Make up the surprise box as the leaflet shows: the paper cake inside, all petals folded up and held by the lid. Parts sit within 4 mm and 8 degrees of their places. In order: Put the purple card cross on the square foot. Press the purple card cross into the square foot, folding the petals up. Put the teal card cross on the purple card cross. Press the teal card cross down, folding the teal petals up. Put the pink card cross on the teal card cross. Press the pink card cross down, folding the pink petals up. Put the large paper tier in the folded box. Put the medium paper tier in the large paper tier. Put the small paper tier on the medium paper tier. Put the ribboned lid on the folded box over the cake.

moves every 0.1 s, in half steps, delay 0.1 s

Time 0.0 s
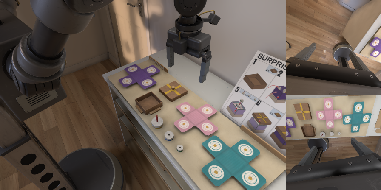C542 R523587373500600500568500426110e478505328 L399599563500600500568500426110e343520536

hold
R501500498
R500502494502500501500
R502504488504500501500
R503506480506500500500
R504510472508500501500
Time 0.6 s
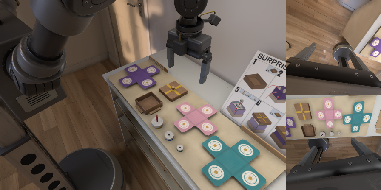C542 R523587372499600501568501426110e478505327 L399599563500600500568500426110e343520536

R502516465510500501500
R502524460514500503500
R500530458516498504500
R498540459517498506500e495548437
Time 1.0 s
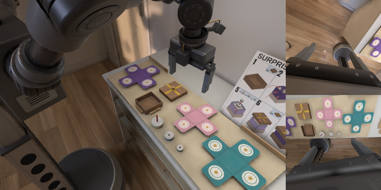C542 R523590366498600509568508427110e478511317 L399599563500600500568500426110e343520536

R495550462519496507500e496556435
R489558471523492506500
R485568482525488507500
R482578496527486508500
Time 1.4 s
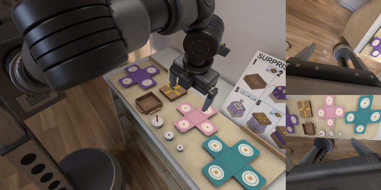C542 R522600358494597523569521431110e477523303 L399599563500600500568500426110e343520536

R478586515530482506500e511610451
R472588537530476506500e518622462
R466590560532472505500e526628482
R459586583534466506500e533630497
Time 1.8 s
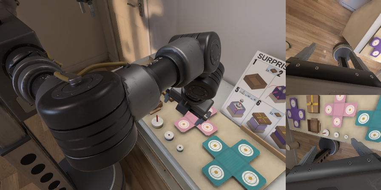C542 R518617360485590541576537447110e479545293 L399599562500600500568500426110e343520536

R451578606535460502500e539626521
R444568627534456500500e545622542
R436554643536452496500e554614564
R427540656534446493500e559600589
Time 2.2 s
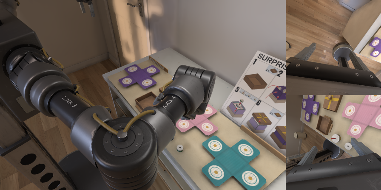C542 R508634381470577555585548480110e487571296 L399599562500600500568500426110e343520536

R418526658534442489500e558582604
R411508659533438484500e559560621
R402496654532436482500e556542635
R397486644530434477500e552518646
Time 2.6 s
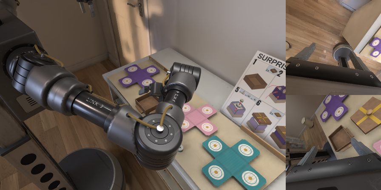C542 R492640413451566556587541528110e499589317 L399599563500600500568500426110e343520536

R393482627527432472500e545496652
R394478613526432469500e536476655
R398476595523432466500e525458656
R406478579520434462500e514436652
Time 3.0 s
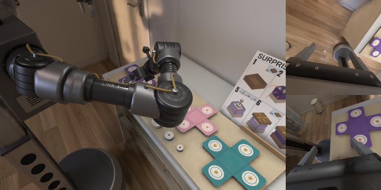C542 R470636441439567542567516572110e509590349 L399599563500600500568500426110e343520536

R416484561516436461500e502420643
R428488546514438460500e488412629
R443494535512440460500e480410620
R455496524509444458500e466406613
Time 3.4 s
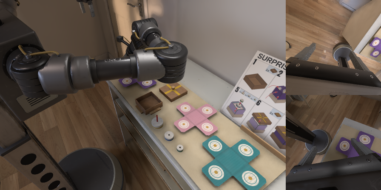C542 R453633454443579523528492596110e510575378 L399599563500600500568500426110e343520536

R471498517507448458500e460404598
R483500511504452459500e454408586
R495500509503456461500e450412575
R502500505500460464500e447420566
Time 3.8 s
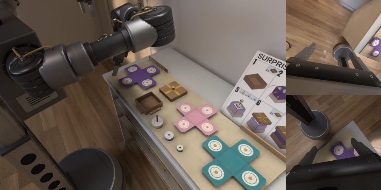C542 R446633458463592509487485598110e502556399 L399599563500600500568500426110e343520536

R512496502500466466500e447426553
R516496502498472470500e450436544
R517494500499476472500e456446535
R517496500498480476500e460456528
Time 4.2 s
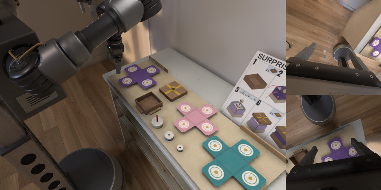C542 R448633459485599502459491591110e492541411 L399599563500600500568500426110e343520536

R515496499498484482500e467466522
R513496500498488487500e476474515
R508496501499492491500e484482509
hold
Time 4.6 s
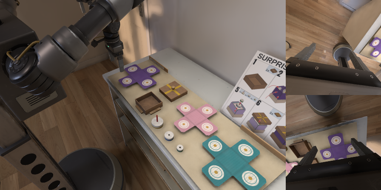C542 R451632459498600500448499585110e485533415 L399599563500600500568500426110e343520536

hold
hold
R516504510500500500496
R534510523
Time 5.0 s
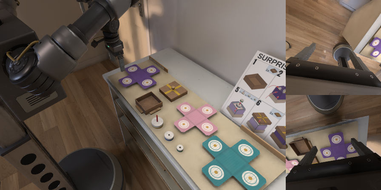C542 R451632459500600500447500585110e484532416 L399599563500600500568500426110e343520536

R555518537
R570524548
R578528556
R583528558e494528521
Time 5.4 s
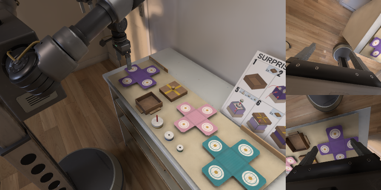C542 R461635466500600499446500584106e485536417 L399599563500600500568500426110e343520536

R583528558e489528526
R583526558
R583526558
R580528556e483556536
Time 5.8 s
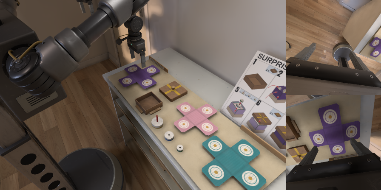C542 R478641478499600499446500584106e483543422 L399599563500600500568500426110e343520536

R564536546
R545544533
R524544517e494554517
R509538505
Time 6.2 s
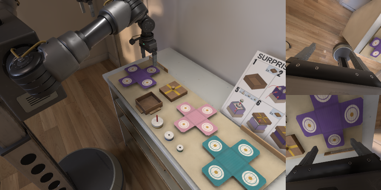C542 R492648488499600499446500584106e478554430 L399599563500600500568500426110e343520536

R503522499
hold
hold
hold
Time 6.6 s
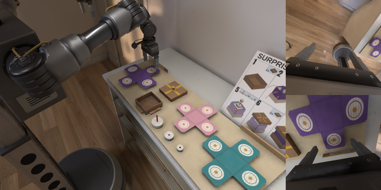C542 R493653488500600500446500584106e478560431 L399599563500600500568500426110e343520536

hold
R499516502
R499532504
R499546504
R499550504
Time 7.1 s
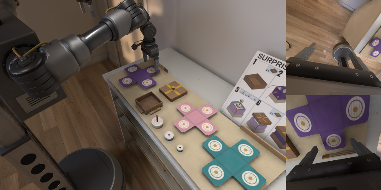C542 R493656489500600500447500585106e478562432 L399599562500600500568500426110e343520536

R497544501
R498532499e497534501
R500516500
hold
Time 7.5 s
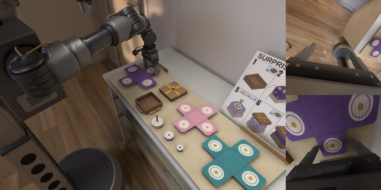C542 R493665489500600500446500584106e476570434 L399599563500600500568500426110e343520536

hold
R500500500500500500470
hold
hold
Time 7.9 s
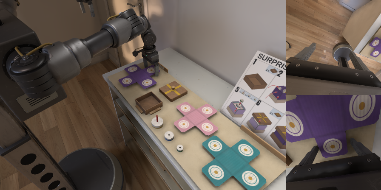C542 R493665489500600500447500584099e476571434 L399599563500600500568500426110e343520535

hold
hold
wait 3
R501478498
R501456496
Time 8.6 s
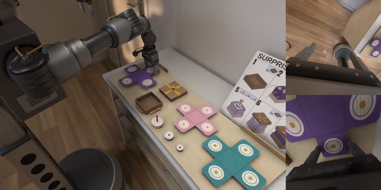C542 R493665489500600500447500584085e476571434 L399599563500600500568500426110e343520535

R503442486
R504444470500500500500
R513460441
R520482416
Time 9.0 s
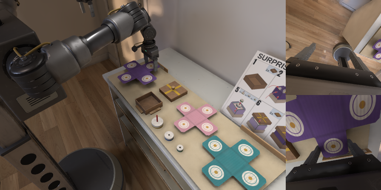C542 R493656486500600500446500584085e481563430 L399599563500600500568500426110e343520535

R525494396
R527496391
R526498386
R524496385
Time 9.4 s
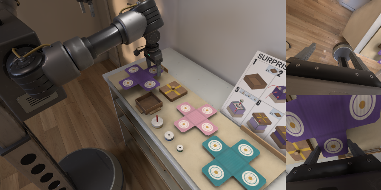C542 R497653470501600500447500584085e496557411 L399599563500600500568500426110e343520535

R523496387e545482397
R525498390e538486401
R523504400e528490410
R519512418
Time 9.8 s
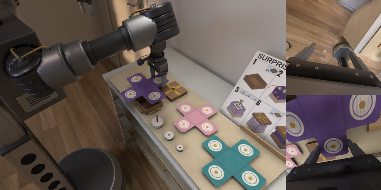C542 R503652444500600501446500584085e506554390 L399599563500600500568500426110e343520536

R513522445
R506530472
R501528490
R501520498
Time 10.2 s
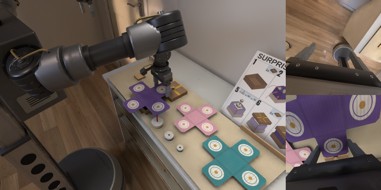C542 R506655432500600500447500584085e509556379 L399599562500600500568500426110e343520535

R500510500
R500504500
hold
R500500500
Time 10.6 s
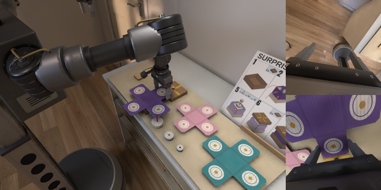C542 R506659431500600500447500585085e509558379 L399599563500600500568500426110e343520535

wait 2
R494502498500502500500
R491504497500504500500
R493504495500504500500
R496504499
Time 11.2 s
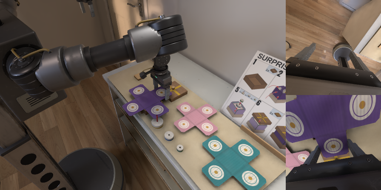C542 R505660431500600500448500585085e509558379 L399599563500600500568500426110e343520535

hold
R498502499500500500510
hold
hold
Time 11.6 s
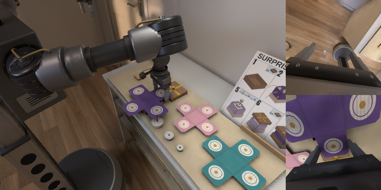C542 R505660431500600500448500586085e509559379 L399599563500600500568500426110e343520535

R500500500
hold
hold
R500480500
R496462499502498501465
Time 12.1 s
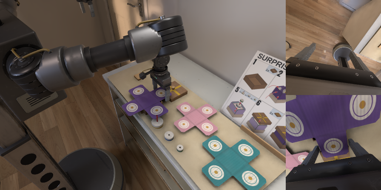C542 R505660431500600500448500586095e509559379 L399599563500600500568500426110e343520535

R489464494503488503500
R483480488503478503500
R476492485502468505500
R474494484504464506500
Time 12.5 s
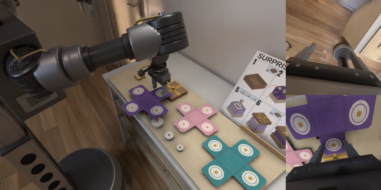C542 R502654429498600502440498580059e509555375 L399599563500600500568500426110e343520535

R472496484504462508500
R471498481506462508500
R469498480506462508500e501492479
R469498480506462508500e500490481
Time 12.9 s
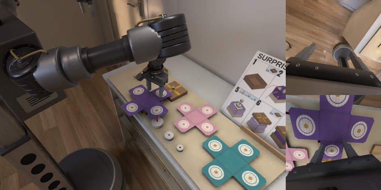C542 R496654426492600504421491560060e510554371 L399599563500600500568500426110e343520535

R470496483504462506500e502496484
R470498483504464506500e502500484
R472498484504464508500
R474500482504466508500
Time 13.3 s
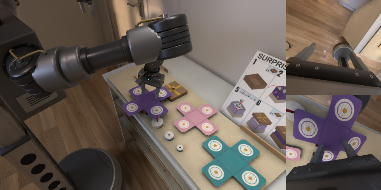C542 R491653423488599505409487540060e510553367 L399599563500600500568500426110e343520536

R481510487502476505500
R488524492503486503500
R494528498
R498524499
